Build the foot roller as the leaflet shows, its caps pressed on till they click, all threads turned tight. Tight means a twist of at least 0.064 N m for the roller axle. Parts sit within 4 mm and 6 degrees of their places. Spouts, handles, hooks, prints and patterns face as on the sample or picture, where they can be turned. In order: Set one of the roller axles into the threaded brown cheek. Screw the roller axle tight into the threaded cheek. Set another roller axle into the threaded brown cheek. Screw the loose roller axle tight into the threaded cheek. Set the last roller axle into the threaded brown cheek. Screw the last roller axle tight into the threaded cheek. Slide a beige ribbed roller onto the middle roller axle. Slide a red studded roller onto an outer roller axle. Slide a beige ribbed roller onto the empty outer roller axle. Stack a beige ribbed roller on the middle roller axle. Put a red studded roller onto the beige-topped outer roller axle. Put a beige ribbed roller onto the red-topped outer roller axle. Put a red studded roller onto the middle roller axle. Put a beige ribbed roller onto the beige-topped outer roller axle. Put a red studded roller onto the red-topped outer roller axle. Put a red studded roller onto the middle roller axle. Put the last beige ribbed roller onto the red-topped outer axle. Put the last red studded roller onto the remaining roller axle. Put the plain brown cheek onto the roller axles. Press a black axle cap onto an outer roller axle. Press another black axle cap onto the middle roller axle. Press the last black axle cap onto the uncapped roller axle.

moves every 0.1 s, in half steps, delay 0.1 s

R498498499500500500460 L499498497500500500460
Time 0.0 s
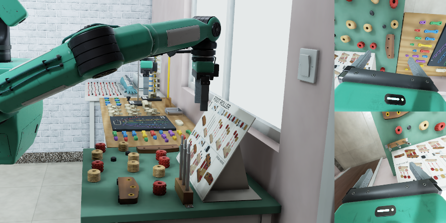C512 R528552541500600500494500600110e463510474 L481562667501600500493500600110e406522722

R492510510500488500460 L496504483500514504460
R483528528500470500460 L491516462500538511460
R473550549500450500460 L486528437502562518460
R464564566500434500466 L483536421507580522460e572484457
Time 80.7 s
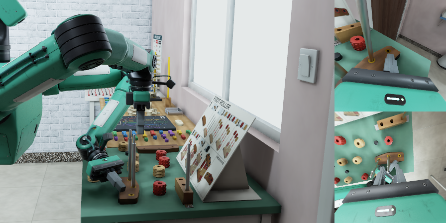C512 R483576556500600500513500401030e457505468 L471619546562539432426500433000e468543652

R575496471500410500500
R576496469500410500500
R576496469500410500500e513532499
R576496469502410501500e514528503
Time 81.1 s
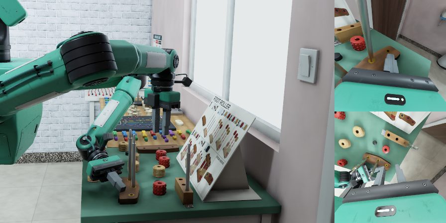C512 R501575549499600499576500435030e461514466 L471619546562539432426500433000e468543652

R575498473500412500500
R573498472500416500500
R558500477500430500500
R538498485500452500500
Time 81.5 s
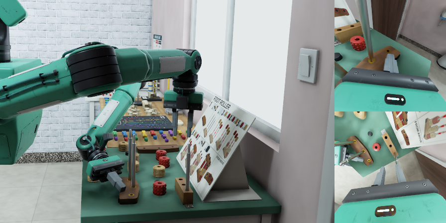C512 R517574543499600500600501490030e463519467 L471619546562539432426500433000e468543652

R517500494500474500500
hold
R500498500
hold
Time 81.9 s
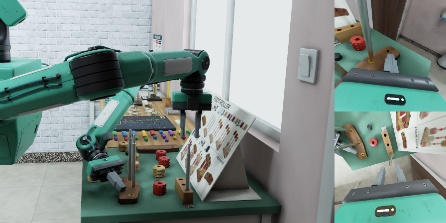C512 R520575541499600499600501507030e465522467 L471619546562539432426500433000e468543652

hold
R497502501
R499514502501500498500
R499532502503500497500
R499554502
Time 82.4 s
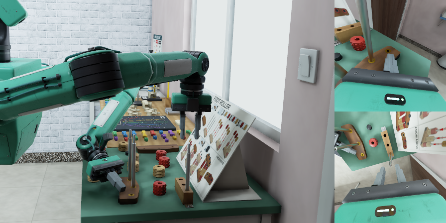C512 R520577541500600500600500507030e465522467 L471619546562539432426500433000e468543652

R499566502e507526498
R499566502
R499558502
R500540500
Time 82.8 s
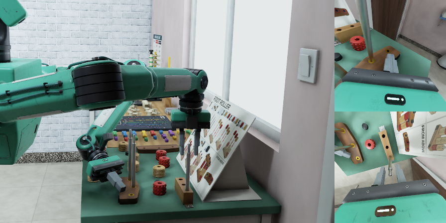C512 R521590542501600501600499507030e466527466 L471619546562539432426500433000e468543652

R498520499
R498506499
hold
R499498502
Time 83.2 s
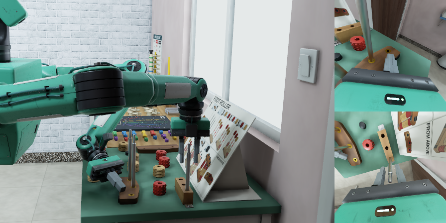C512 R521594541501600501600499507030e466530466 L471619546562539432426500433000e468543652

R499498502500500500470
hold
hold
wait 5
R500478500
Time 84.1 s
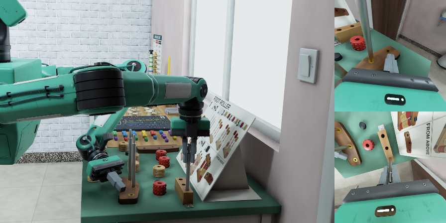C512 R521594542500600501600499507011e466530466 L471619546562539432426500433000e468543652

R498456499
R498436499
R496434500500496500500
R485446501500478500500
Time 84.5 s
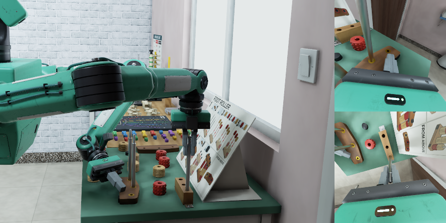C512 R521587541501600501600499507011e465527466 L471619546562539432426500433000e468543652

R471468502500458500500
R457488501500438500500e490494486
R447500503500422500500
R441508503500412500500
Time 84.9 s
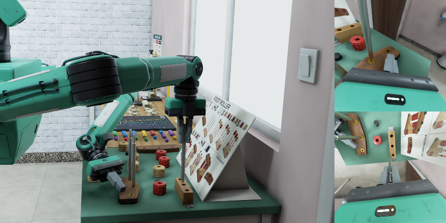C512 R515579542501600501594499534011e463524464 L471619546562539432426500433000e468543652

R441510503497410501500
R442510501497410501500
R439510502499410502500e492510482
R439510502499410502500
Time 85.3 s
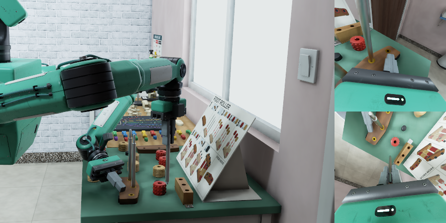C512 R505581542501600500562499579011e462527459 L471619546562539432426500433000e468543652

R439508502500410500500
R441508503500410500500
R444508502499410502500
R445508503499416502500e495508490
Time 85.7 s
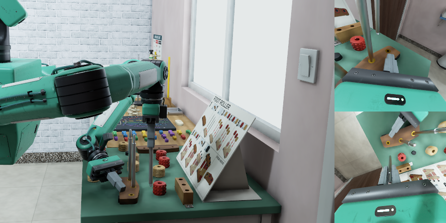C512 R491583542501600500493500600011e460529455 L471619546562539432426500433000e468543652

R450508502500424500500
R458506503500438500500
R467508502500452500500
R480512501500470500500
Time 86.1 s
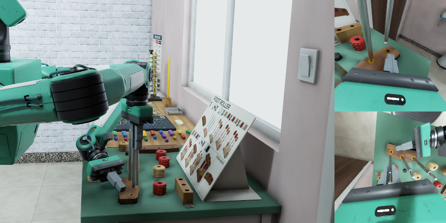C512 R481585543501600500442500581011e459531452 L471619546562539432426500433000e468543652

R491512501500486500500
R496510500
R497506501
hold
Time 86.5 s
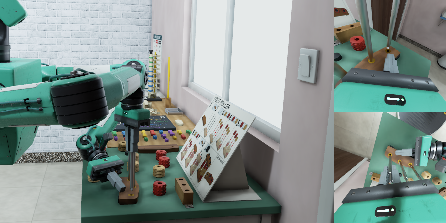C512 R478588543500600500431500572011e459533452 L471619546562539432426500433000e468543652

hold
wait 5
R500502500
R500508500
R498512499
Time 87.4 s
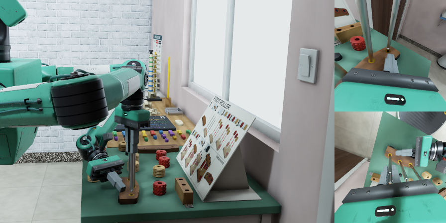C512 R478588543501600500431500572011e459533452 L471619546562539432426500433000e468543652

R498512499
R498512499
R498510499
R500508500
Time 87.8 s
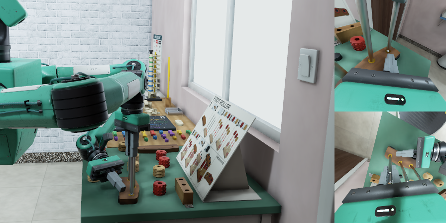C512 R478591542500600500431500572011e459535452 L471619546562539432426500433000e468543652

R499504502
hold
hold
R497504501500522500500
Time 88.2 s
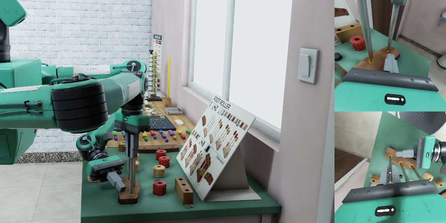C512 R478592542500600500431500573011e459535452 L471619546562539432426500433000e468543652

R497504501500548500500e500492504
R497504501500578500500
R497504501500600500500
R497504501500610500500e499486504
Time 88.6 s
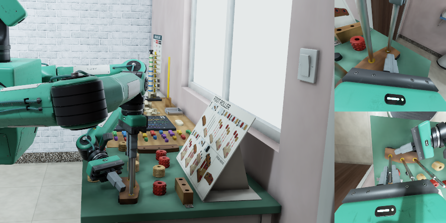C512 R478592542500600500457500590011e459534452 L471619546562539432426500433000e468543652

R497504501500612500500
R498504499498614499500
R498504499498616499500
R498504499500614500500e499488504
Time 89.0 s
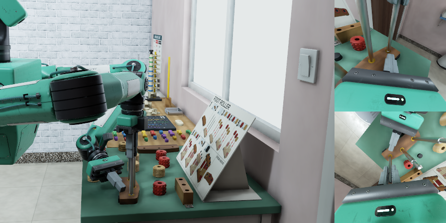C512 R478592542500600500543500590011e458531452 L471619546562539432426500433000e468543652

R498504499500614500500
R498504499498614499500
R498504499498614499500e499488502
R498504499498612499500
